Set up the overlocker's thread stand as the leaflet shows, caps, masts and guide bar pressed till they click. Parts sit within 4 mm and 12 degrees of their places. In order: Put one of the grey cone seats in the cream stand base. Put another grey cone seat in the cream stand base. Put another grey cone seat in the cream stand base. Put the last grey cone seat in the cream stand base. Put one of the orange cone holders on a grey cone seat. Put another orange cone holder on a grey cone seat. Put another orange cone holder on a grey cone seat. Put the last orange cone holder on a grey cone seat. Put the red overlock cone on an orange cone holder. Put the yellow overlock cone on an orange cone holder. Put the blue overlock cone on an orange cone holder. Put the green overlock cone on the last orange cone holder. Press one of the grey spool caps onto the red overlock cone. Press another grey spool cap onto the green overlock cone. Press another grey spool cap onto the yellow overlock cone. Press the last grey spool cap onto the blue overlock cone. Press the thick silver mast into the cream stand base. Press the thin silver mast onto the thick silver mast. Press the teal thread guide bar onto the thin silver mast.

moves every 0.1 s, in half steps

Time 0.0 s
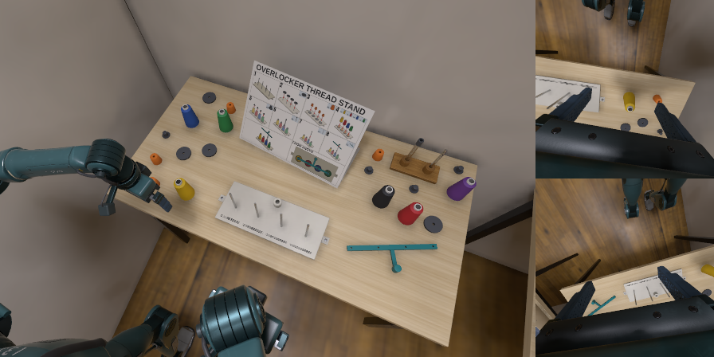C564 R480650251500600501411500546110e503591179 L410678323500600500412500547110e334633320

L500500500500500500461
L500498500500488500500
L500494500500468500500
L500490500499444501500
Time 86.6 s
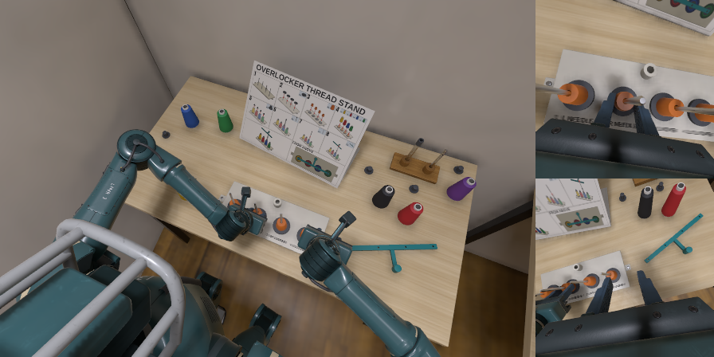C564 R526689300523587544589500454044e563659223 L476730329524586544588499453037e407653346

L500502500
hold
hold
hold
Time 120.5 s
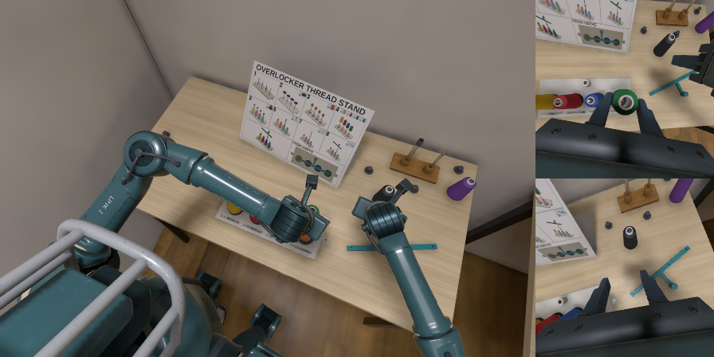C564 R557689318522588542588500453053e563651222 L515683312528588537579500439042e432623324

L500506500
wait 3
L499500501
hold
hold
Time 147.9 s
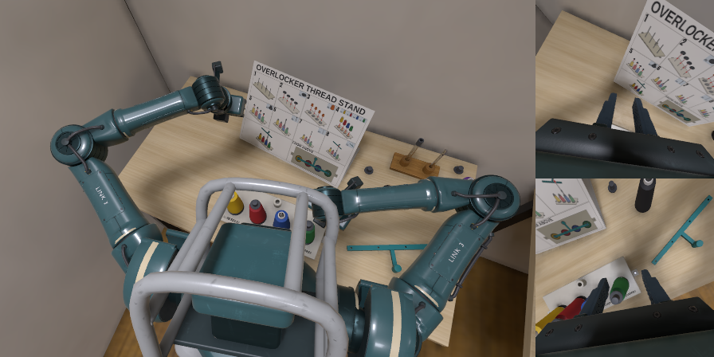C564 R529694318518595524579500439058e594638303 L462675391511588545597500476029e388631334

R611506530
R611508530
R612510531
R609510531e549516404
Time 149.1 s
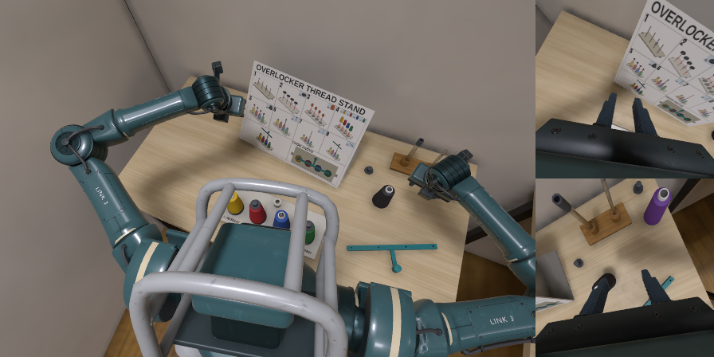C564 R601700338519595524579500439058e620650256 L462675391511588545597500476029e388631334

R611508530e500500492
R611508533e500498503
R609508534e498498513
R608510533e498502518
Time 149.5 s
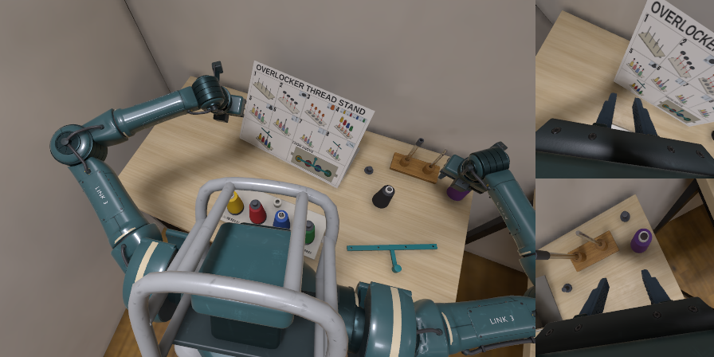C564 R621702344519595524579500439058e620650256 L462675391511588545597500476029e388630334

R605510533e496502528
R597512530e495502532
R572520523e495506530
R543528514e495504518
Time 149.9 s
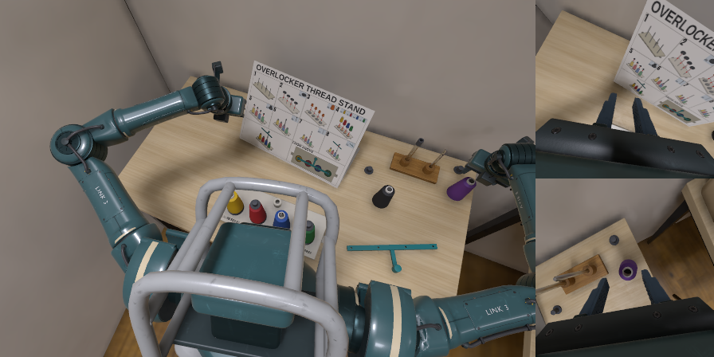C564 R641705349518595524579500439058e619651262 L462676391511588545597500476029e388630334

R518524508e498506510
R504512504e498500504
Re500500500
hold
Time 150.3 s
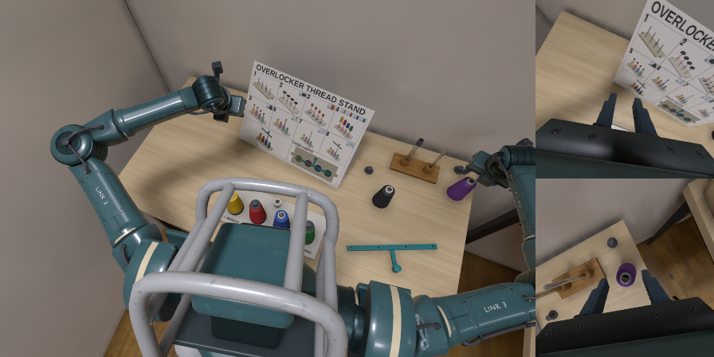C564 R644708350519595525579500439058e619651263 L462675391511588545597500476029e388631334

R499502501
hold
hold
hold
R499518499
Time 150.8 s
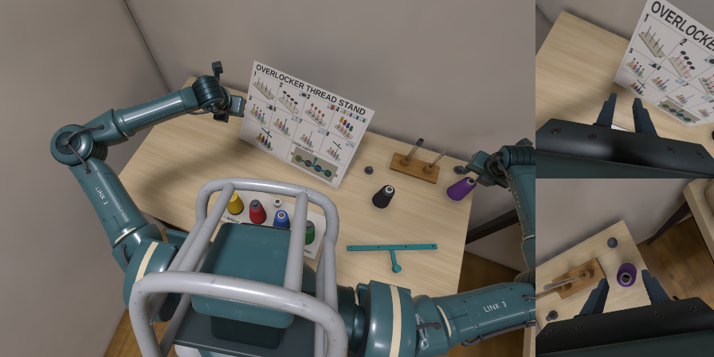C564 R644708350519595524579500439058e619651263 L462675391511588545597500476029e388631334

R497536497
R497548497
R499546499
R500540500
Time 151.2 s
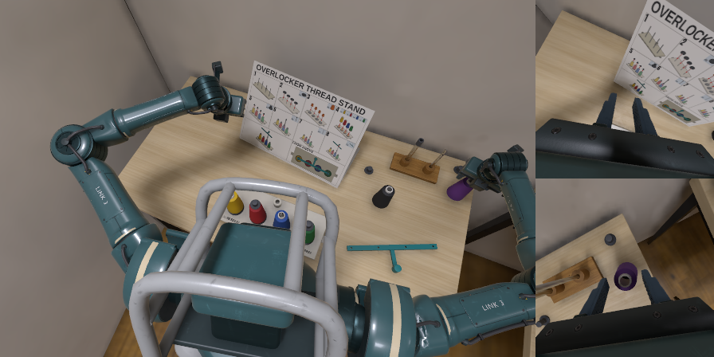C564 R643717350519595524579500439058e619654263 L462675391511588545597500476029e388631334

R500528500500500500460
R500514500500500500460
R500506500500500500460
R500500500500500500460
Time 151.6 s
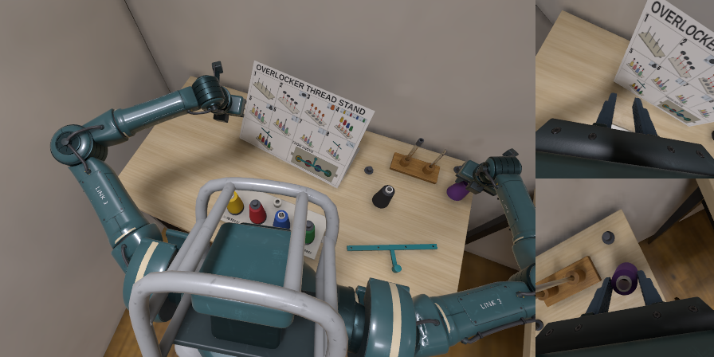C564 R643721350519595524579500439043e618655264 L462675391511588545597500476029e388631334

R500500500500500500490
R500500500500500500490
R500500500500500500490
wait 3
R500496500
R499490499
R495488491
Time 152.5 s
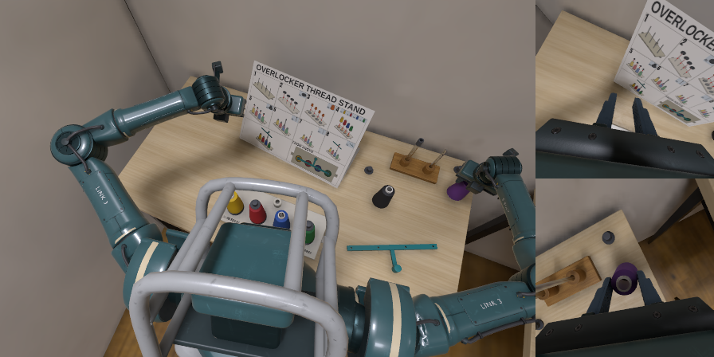C564 R643720350519595524579500439043e618655264 L462675391511588545597500476029e388631334

R491488481
R488492473
R487498469
R487504471
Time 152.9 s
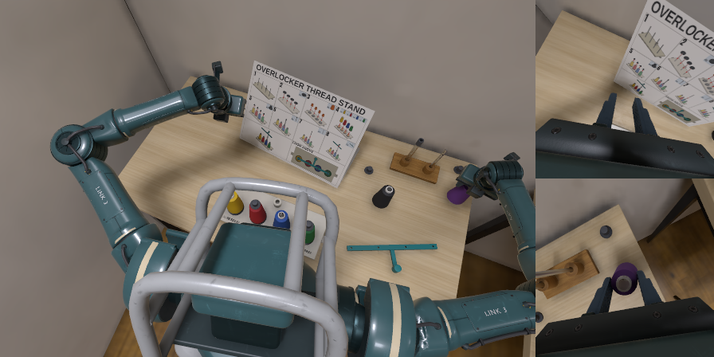C564 R641719346519595524579500439043e620654258 L462675391511588545597500476029e388631334

R489508477
R493510487
R499510496
R500506500
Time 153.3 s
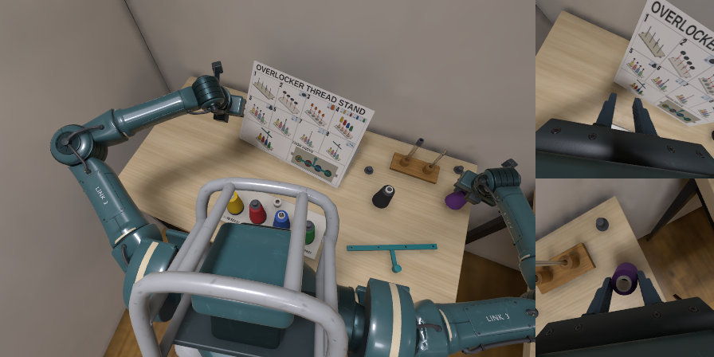C564 R640720342519595524579500439043e620654255 L462675391511588545597500476029e388631334

R500504500500500500511
hold
hold
hold
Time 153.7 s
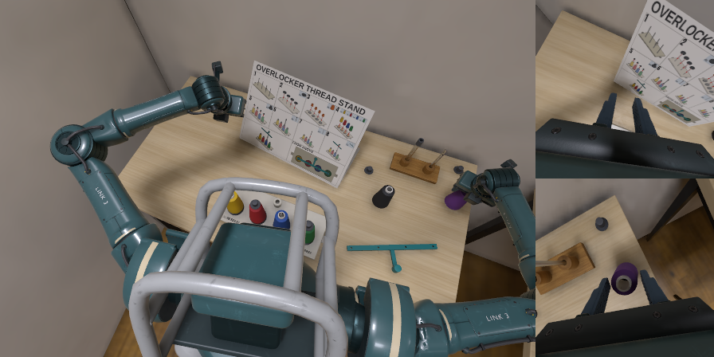C564 R640721342519595524579500439054e620655255 L462675391511588545597500476029e388631334

hold
hold
R500478500 L503492500500516500500
R501454504 L504486499500532500500
R508438520504502496500 L503488497500540500500
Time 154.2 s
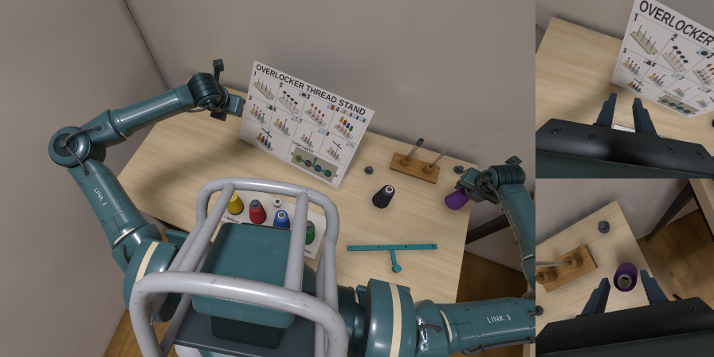C564 R640715342519595525579500439054e620654255 L463674391517588543593500463029e387631333

R517442542510506493480 L501496499500540500500
R527480563513508490500 L504508499500540500500
R535518580513506488500 L504514499500538500500
R536546584515506486500e485510575 L501512499500524500500
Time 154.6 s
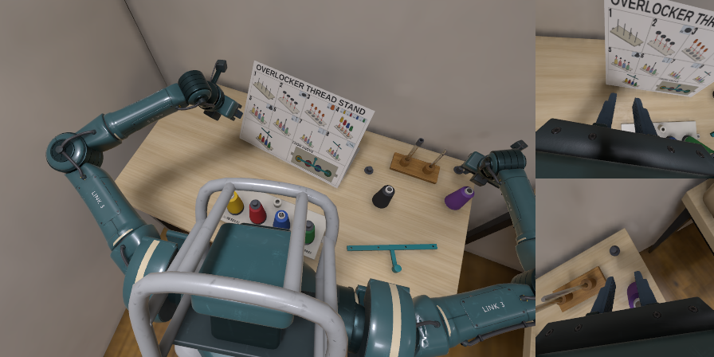C564 R645713356527591532576500435034e619654263 L463675390528588537579500439029e383634332

R536552582515508486500e478516570
R535550575515508486500
R529552566513506488500 L501500499500500500500
R520548547512504489500
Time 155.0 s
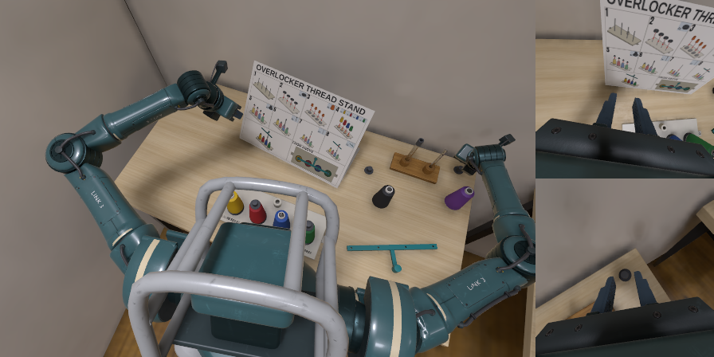C564 R651722369535586537573500431034e614658278 L463675390529588537578500438029e383635332

R512540527509502492500
R507528510
R503516503
R501508499
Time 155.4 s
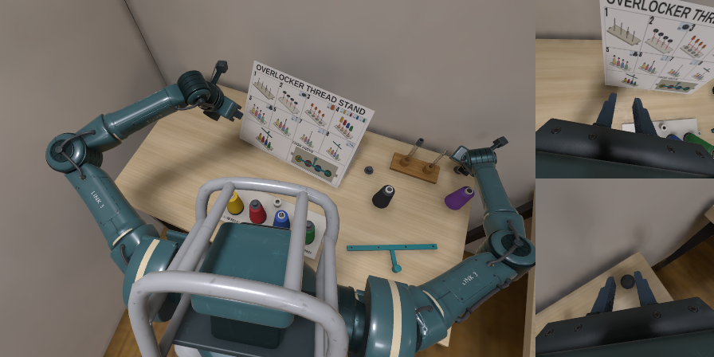C564 R653728373539583540572500431034e612662281 L464675390529588537578500438029e383635332

hold
hold
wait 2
R499518499
R499536499
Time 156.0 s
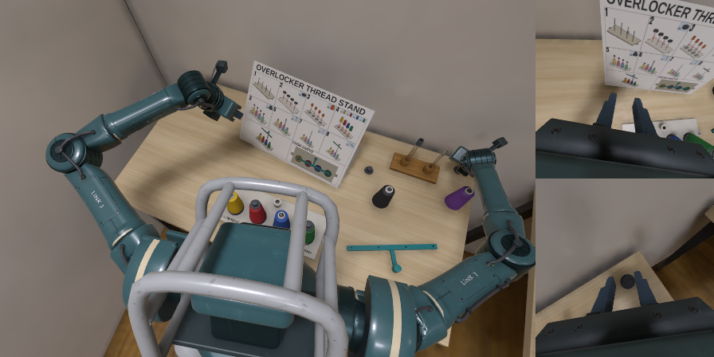C564 R653729373539583540572500431034e611662282 L464675390529588537578500438029e383635332

R499542499
R500530500500502500467
R500516500
R500508500500500500500
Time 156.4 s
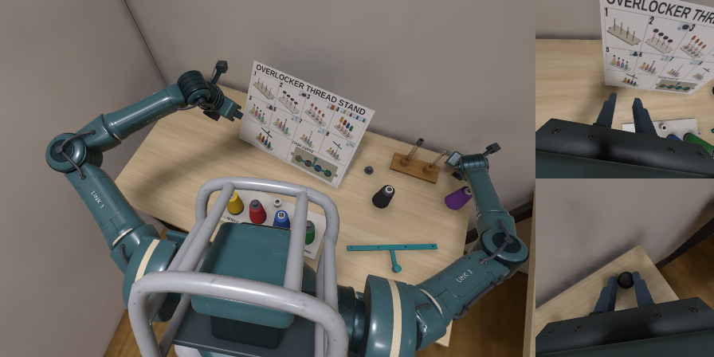C564 R653736373539583540572500430028e610665283 L464675390529588537578500438029e383635332

hold
hold
hold
hold
hold
